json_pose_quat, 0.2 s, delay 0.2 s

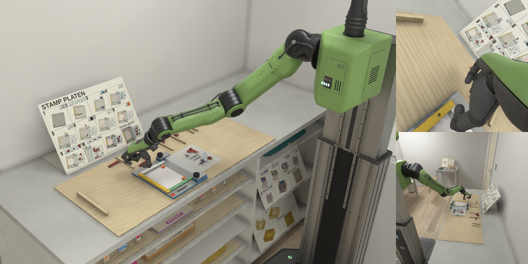R 525 -559 53, -5 -5 -100, 51 -86 2, 28, tips 16 17 107, 16 77 107, 6 44 74, -10 40 66. Base. Camera 1393 712 1067, -60 -64 -49, -74 68 2
{"arm": {"position": [0.525, -0.559, 0.053], "rotation": [0.018, 0.963, 0.266, -0.031], "gripper": 0.028, "thumb": [0.016, 0.017, 0.107], "index": [0.016, 0.077, 0.107], "middle": [0.006, 0.044, 0.074], "ring": [-0.010, 0.040, 0.066]}, "base": [0.000, 0.000, 0.000]}

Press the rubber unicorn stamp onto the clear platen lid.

{"arm": {"position": [0.524, -0.559, 0.053], "rotation": [0.021, 0.964, 0.265, -0.030], "thumb": [0.015, 0.017, 0.107], "middle": [0.006, 0.044, 0.073]}, "base": [0.000, 0.000, -0.007]}
